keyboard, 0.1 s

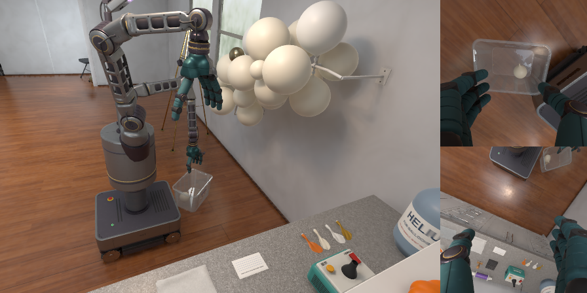R -71 393 986, -1 100 0, 64 1 77, 202, tips 0 -119 232, 37 116 235, 0 116 235, -37 116 235. L -140 1324 1841, 5 100 1, -35 2 -94, 129, tips 0 80 232, 37 -77 235, 0 -77 234, -37 -77 235. Camera 1774, 4 51 86, 100 -9 0

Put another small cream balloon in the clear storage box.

L> a1 r23 w7 q1 l1
